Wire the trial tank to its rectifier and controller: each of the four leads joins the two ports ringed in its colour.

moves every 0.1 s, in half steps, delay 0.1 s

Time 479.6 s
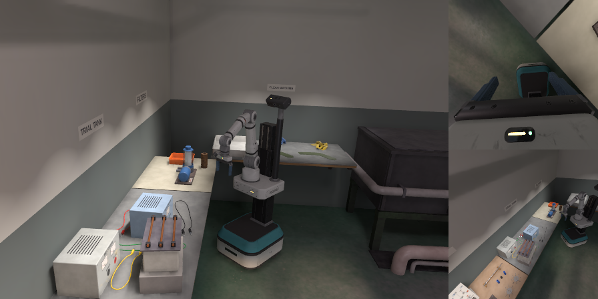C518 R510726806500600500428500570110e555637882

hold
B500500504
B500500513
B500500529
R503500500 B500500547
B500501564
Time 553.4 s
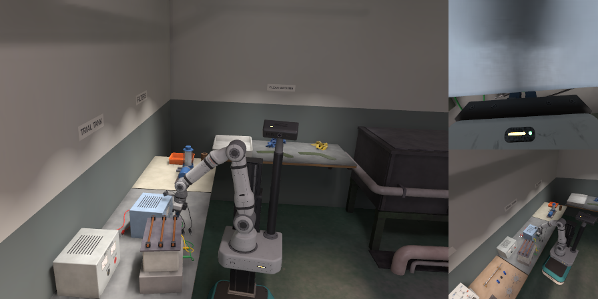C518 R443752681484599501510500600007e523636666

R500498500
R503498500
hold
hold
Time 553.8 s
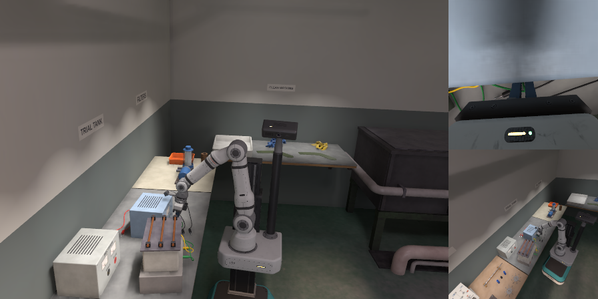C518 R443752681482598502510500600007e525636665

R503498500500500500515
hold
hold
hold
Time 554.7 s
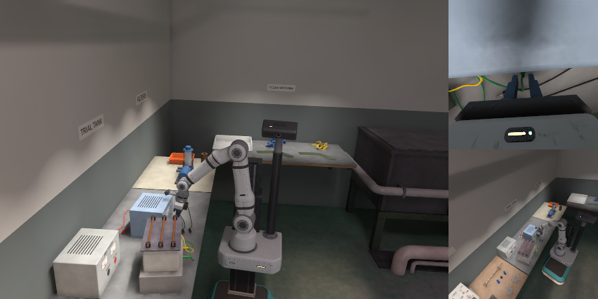C518 R445749681481598502511500599022e529635665

R533458492500460503503
R533474489500440503500
R528490486499430502505
R523502485499424502500
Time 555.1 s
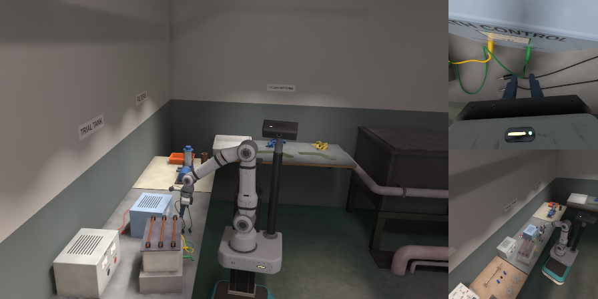C518 R451743679480598495474500597027e539635663

R522506486499422502503
R521508485499422502500
R519510487499422502500
R519512487499422502500
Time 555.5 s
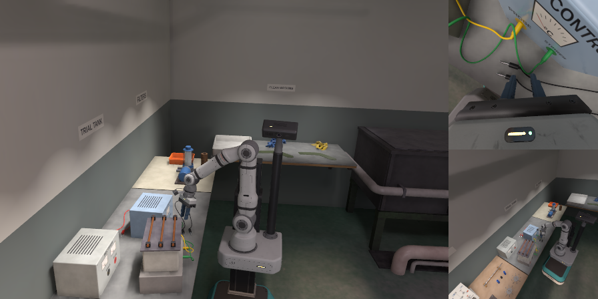C518 R456745676485598484428500570030e538635663

R521512488499422502500
R519512487497422500500
R519510487497424500500
R518512489497428500500
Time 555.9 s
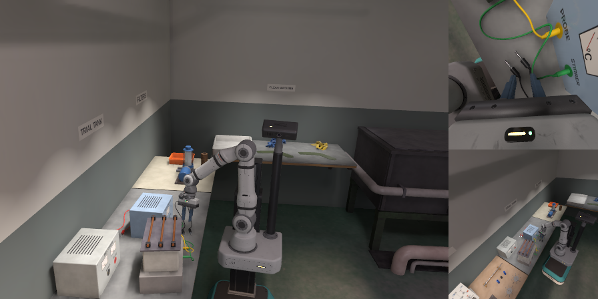C518 R460747673495597477403500523030e534635664

R518510489497434500500
R516508492497444500500
R513506492497454500500
R509506494498468499500
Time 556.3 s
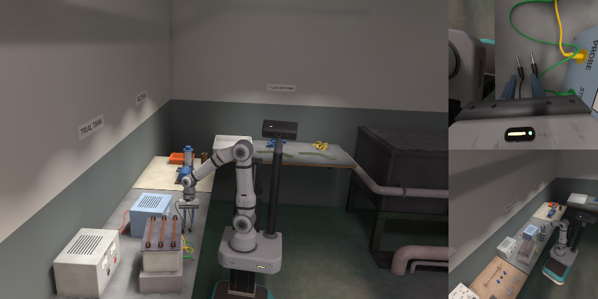C518 R463749671504597475402500482030e531635665

R505504496500478500500
hold
hold
hold
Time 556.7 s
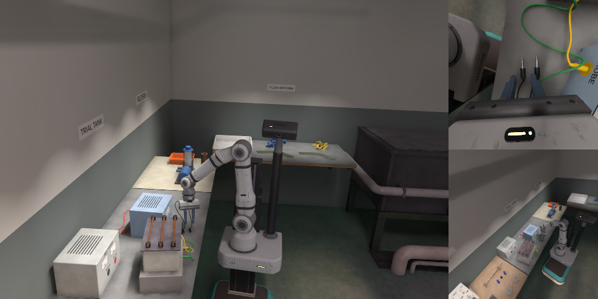C518 R464749671507597475404500473030e530635665

hold
hold
R501520498500502500494
R502542497500504500500
R502556497
